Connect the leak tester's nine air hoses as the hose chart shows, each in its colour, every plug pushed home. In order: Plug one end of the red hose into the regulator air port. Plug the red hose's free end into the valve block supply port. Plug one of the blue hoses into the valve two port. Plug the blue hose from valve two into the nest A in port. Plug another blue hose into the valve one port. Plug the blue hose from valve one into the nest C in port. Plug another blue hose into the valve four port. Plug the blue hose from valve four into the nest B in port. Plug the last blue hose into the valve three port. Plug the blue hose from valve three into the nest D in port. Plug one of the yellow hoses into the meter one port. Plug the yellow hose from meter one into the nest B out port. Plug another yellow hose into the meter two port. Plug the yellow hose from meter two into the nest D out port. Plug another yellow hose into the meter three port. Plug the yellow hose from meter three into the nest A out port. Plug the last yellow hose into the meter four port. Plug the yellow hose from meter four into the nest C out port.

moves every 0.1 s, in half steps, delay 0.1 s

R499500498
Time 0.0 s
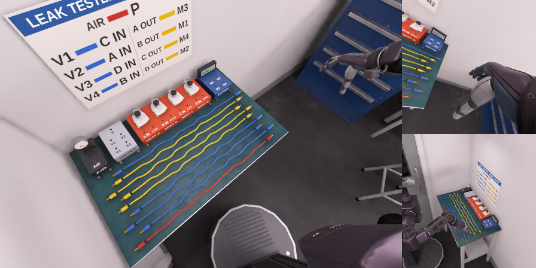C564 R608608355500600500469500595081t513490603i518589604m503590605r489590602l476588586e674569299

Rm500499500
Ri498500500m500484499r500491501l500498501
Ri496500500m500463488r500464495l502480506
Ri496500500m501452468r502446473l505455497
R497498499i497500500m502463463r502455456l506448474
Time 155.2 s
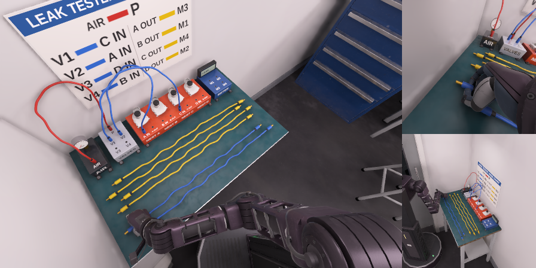C564 R447682249466590472437500578000t515530589i516549591m505536554r492533549l482533545e543642260

Rr500501499
hold
hold
hold
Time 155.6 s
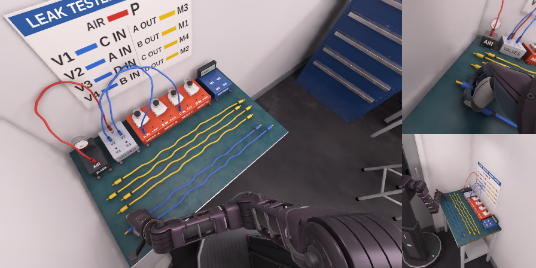C564 R447682249466590472437500578000t515530589i516549591m505536554r492534549l483531546e543642260

hold
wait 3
R500474500
R499448503502496499500
R496434515505484498500
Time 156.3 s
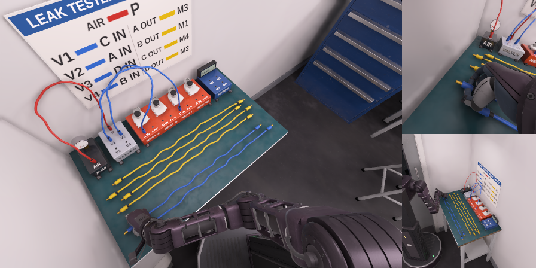C564 R447677249466590472437500577000t515530589i516549591m505536554r492534549l484531546e543642262

R494438529508472494500e480474571
R491446539510466493500e477464583
R491456539510466493500
R491462537512466492500
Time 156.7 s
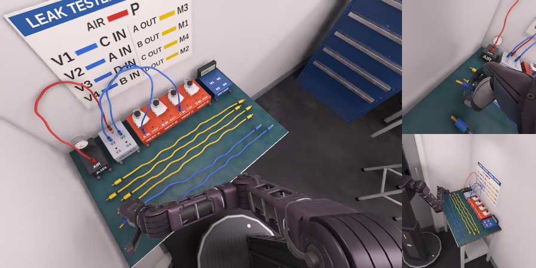C564 R446665257477593472421498562000t515530589i516549591m505536554r492534549l484531546e539635277

R491466537512466492500
R492472541515466493500
R491474544517468494500
R490478546520470495500
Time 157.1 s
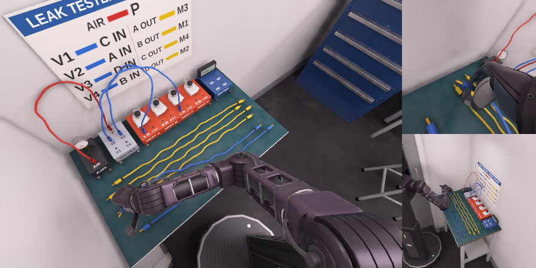C564 R444659266488597479409497540000t515530589i516549591m505536554r492534549l484531546e535626290

R490480546520470495500
R491482548523472496500
R489484549525472497500
R489486549526474499500
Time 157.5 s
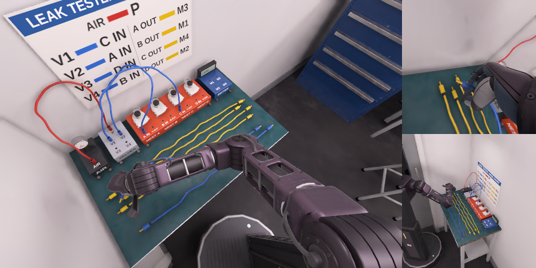C564 R443656275493599491403495522000t515530589i516549591m505536554r492534549l484531546e533619297

R489488549527474501500
R491490548527474501500
R492490550527476501500
R490492551529478500500
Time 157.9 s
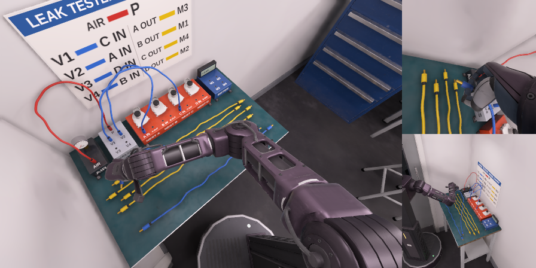C564 R440654288493599511400493500000t515530589i516549591m505536554r492534549l484531546e531610304

R490494551529478502500
R489496549529478502500
R491496548529478502500
R491496548530478504500
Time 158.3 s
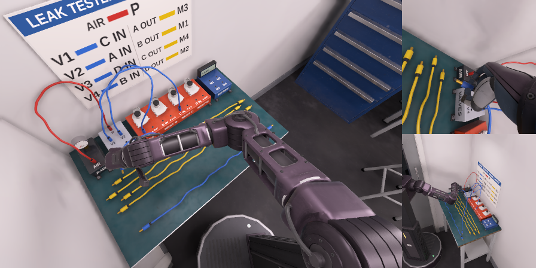C564 R438653300489595531402494482000t515530589i516549591m505536554r492534549l484531546e530605307

R492498550530478504500
R492502550532480503500
R489502549533482505500
R488504545534484507500
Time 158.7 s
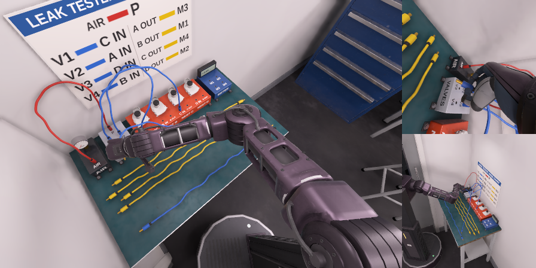C564 R435653311480585549406497466000t515530589i516549591m505536554r492534549l484531546e530602308

R489508543535486508500
R490514540534490511500
R488520536534494511500
R486522533534498513500
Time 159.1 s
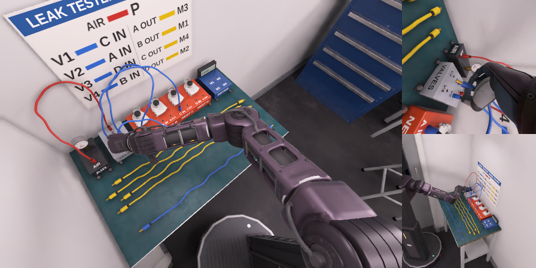C564 R432655321470569566409501459000t515530589i516549591m505536554r492534549l484531546e530605306

R486522528533500515500
R490518522526500514500
R495514513519500509500
R499508507511500506500
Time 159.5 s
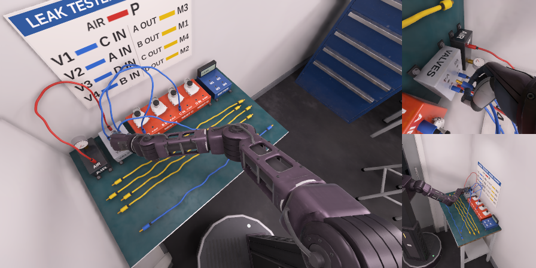C564 R430659326465553577409500458000t515530589i516549591m505536554r492534549l484531546e530613301

hold
hold
hold
hold
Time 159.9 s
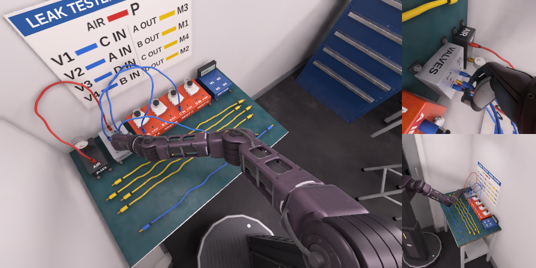C564 R430659327464550579409500459000t516530589i516549591m505536554r492534549l484531546e530616299

hold
hold
hold
hold
hold
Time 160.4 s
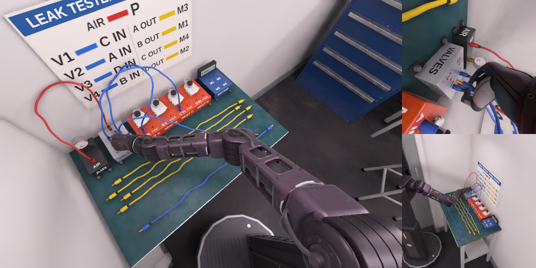C564 R430659327464550579409500459000t516530589i516549591m505536554r492534549l484531546e530616299

hold
hold
hold
hold
hold
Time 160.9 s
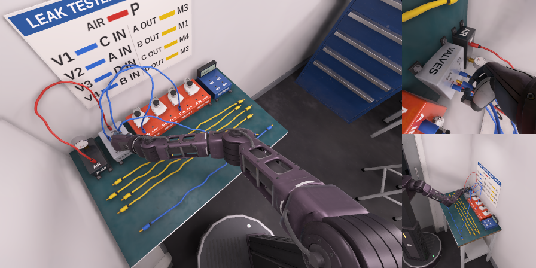C564 R430659327464550579409500459000t516530589i516549591m505536554r492534549l484531546e530616299

hold
hold
hold
hold
hold
